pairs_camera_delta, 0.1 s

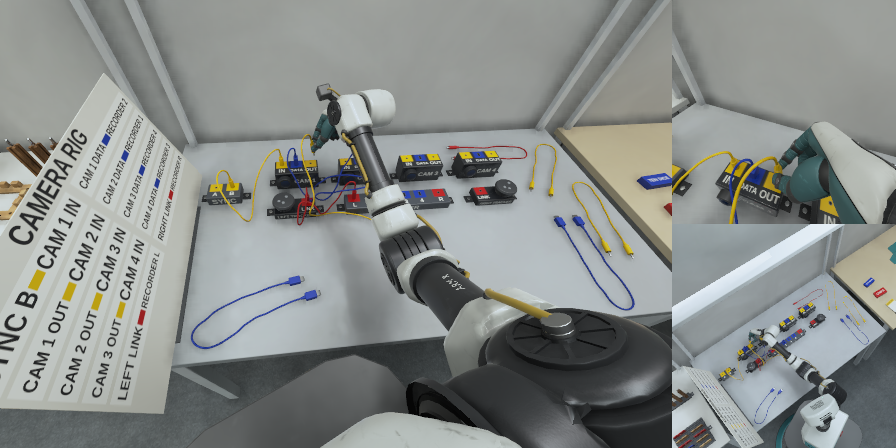R -56 -209 775, -55 56 62, -12 -79 61, 0, tips 15 37 124, 16 58 126, 7 45 63, -10 43 56, -22 42 51. Base. Head -29 50. Camera 1403, 3 -60 -80

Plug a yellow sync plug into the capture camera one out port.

position x=-6 y=+0 z=+10 rotation rx=-0.7 ry=-1.4 rz=+2.3 thumb thumb_x=+2 thumb_y=+18 thumb_z=-6 index index_x=+3 index_y=-19 index_z=-7 middle middle_x=+0 middle_y=+0 middle_z=+0 ring ring_x=+0 ring_y=+0 ring_z=+0 little little_x=+0 little_y=+0 little_z=+0 | base forward=+0 left=+0 turn_left=+0.0
